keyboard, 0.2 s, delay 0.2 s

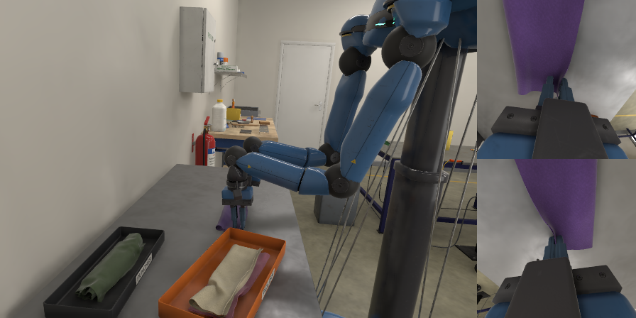R 53 454 1132, -6 100 1, -98 -6 17, 4. L 26 450 911, 10 99 -3, 98 -10 -17, 15. Base. Camera 469, 1 24 97, 100 -5 0

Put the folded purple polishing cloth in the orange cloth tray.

R> z2 L> a3 x10
